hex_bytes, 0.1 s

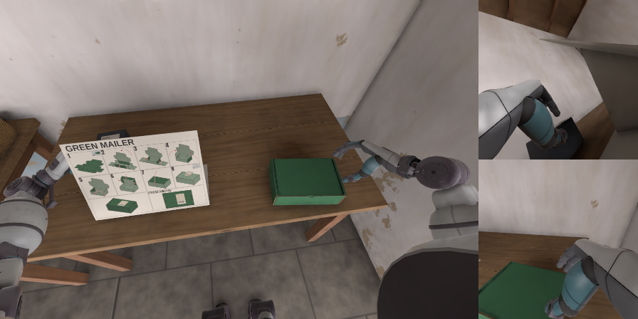R 365 593 387, -53 84 7, -2 -9 100, 80, tips 21 8 153, 29 108 155, 6 108 154. L -565 661 484, 57 52 63, -35 85 -39, 18, tips 21 -31 153, 23 -85 155, 8 -54 93. Base. Camera 743, 0 82 57, 100 0 0

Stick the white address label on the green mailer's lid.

8008008008008008005368008008008008008008008008008017F0837800800800D85800800800800800800800800800800800800
